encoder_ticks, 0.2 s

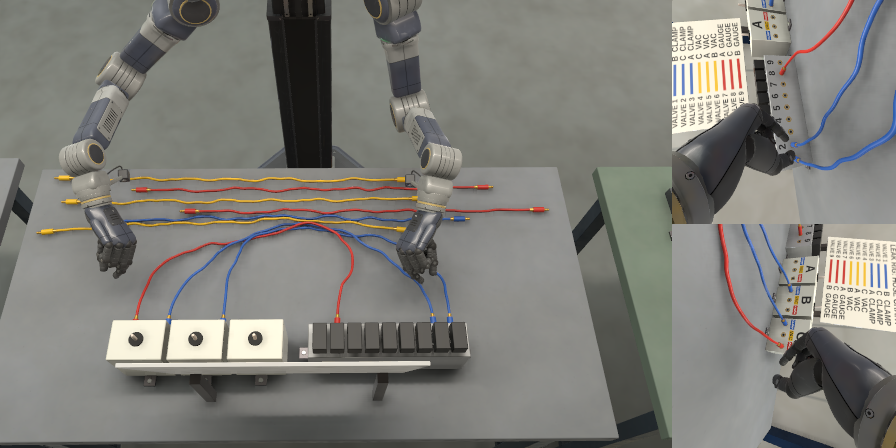R joints 76 47 -69 87 68 -49 -86, 585 -388 95, 64 -33 -69, 49 87 4, 7, tips 15 31 124, 15 63 125, 7 43 74, -10 41 64, -22 39 60. L joints 34 24 -24 96 30 -62 -79, 602 276 97, 62 37 -69, -55 84 -3, 7, tips 15 -31 124, 16 -62 126, 6 -44 73, -10 -40 65, -21 -39 59. Torso joints 606. Base. Camera 1076 81 1202, -47 1 -88, 1 100 0
2910,2580,1266,3033,2821,1488,1070,7,15,31,124,15,63,125,7,43,74,-10,41,64,-22,39,60,2432,2318,1773,3136,2393,1339,1149,7,15,-31,124,16,-62,126,6,-44,73,-10,-40,65,-21,-39,59,606,0,0,2048

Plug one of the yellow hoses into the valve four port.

2957,2543,1258,3087,2696,1494,1190,7,15,31,124,15,62,125,7,43,74,-10,41,65,-21,39,60,2397,2267,1770,3198,2247,1352,1283,7,16,-31,124,16,-63,125,6,-44,75,-10,-40,66,-21,-39,59,606,0,0,2048
